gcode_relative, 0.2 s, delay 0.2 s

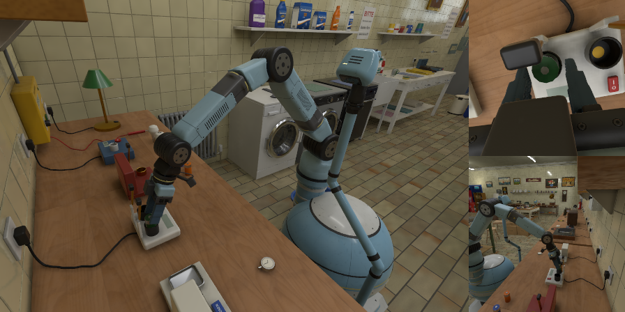R 162 817 101, 0 38 -93, 100 -5 -3, 45. Camera -426 943 634, 70 -51 -49, -57 -82 4

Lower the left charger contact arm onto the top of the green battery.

G91 G1 X-0.6 Y-2.3 Z17.5 A-0.7 B2.6 C-7.5 S44.9
